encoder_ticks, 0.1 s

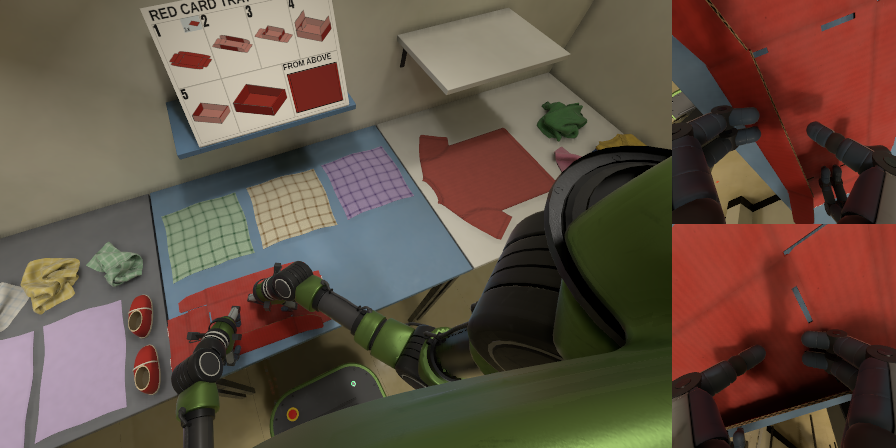R joints -31 -4 85 28 -46 136, 407 23 4, 2 3 -100, -48 -88 -4, 35, tips 0 -27 130, 12 25 131, -12 25 131. L joints -6 -27 104 32 -33 137, 362 148 25, 17 -8 -98, 86 -48 19, 45, tips 0 31 129, 12 -32 129, -12 -30 131. Torso joints 750. Base. Camera 83 -28 940, 46 -21 -86, -41 -91 0
1696,2002,3011,2366,1520,3596,35,0,-27,130,12,25,131,-12,25,131,1976,1740,3236,2416,1674,3606,45,0,31,129,12,-32,129,-12,-30,131,750,0,0,2048

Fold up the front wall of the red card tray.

1691,2012,2976,2359,1523,3596,48,0,-37,135,12,26,132,-12,29,133,1983,1753,3214,2459,1676,3563,30,0,31,129,12,-17,133,-12,-31,131,748,0,0,2048
